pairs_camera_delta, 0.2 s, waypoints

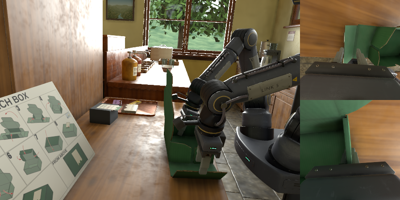R 138 146 1021, -36 90 24, -1 -26 96, 9. L 151 188 657, -6 88 47, 0 -47 88, 40. Base. Camera 419, 5 -96 -26

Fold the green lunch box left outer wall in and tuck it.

R: position x=-1 y=+10 z=-2 rotation rx=-0.5 ry=-0.6 rz=+1.4 grip=-9 | L: position x=+0 y=+6 z=+17 rotation rx=+3.2 ry=+0.7 rz=-0.1 grip=-40 | base forward=+0 left=+0 turn_left=+0.0
